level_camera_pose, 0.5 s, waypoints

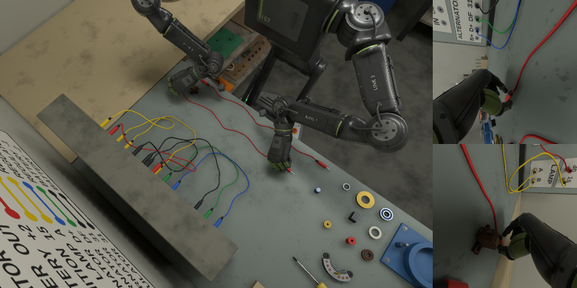R -215 906 624, -58 67 46, -63 -2 -78, 10, tips 15 29 124, 15 65 126, 6 43 74, -10 40 66, -22 40 59. L 204 906 271, 48 77 -41, 64 1 77, 10, tips 15 -29 124, 15 -64 125, 7 -44 74, -10 -40 66, -22 -39 60. Base. Camera 922, -4 93 37, 100 5 0
R446727406442567546437498422010t500500500i500500500m500500500r500500500l500500500 L551726318548577459564501577010t500500500i500500500m500500500r500500500l500500500 B500500500

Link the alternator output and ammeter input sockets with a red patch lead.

R446729406442567546437498422009t500499500r500500499 L551728318548577458564501577008t500498500i500503499
